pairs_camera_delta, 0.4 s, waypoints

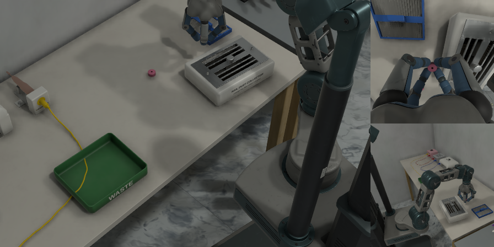R 55 -261 1827, -1 66 75, -1 75 -66, 18, tips 0 -19 157, 19 0 157, 0 18 157, -18 0 157. Camera 1290, 1 -66 -75

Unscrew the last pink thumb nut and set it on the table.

position x=-61 y=+16 z=+40 rotation rx=+0.6 ry=+0.6 rz=+1.0 grip=-15 thumb thumb_x=+0 thumb_y=+8 thumb_z=-4 index index_x=-14 index_y=+2 index_z=-7 middle middle_x=-2 middle_y=-13 middle_z=-7 ring ring_x=+14 ring_y=+2 ring_z=-7
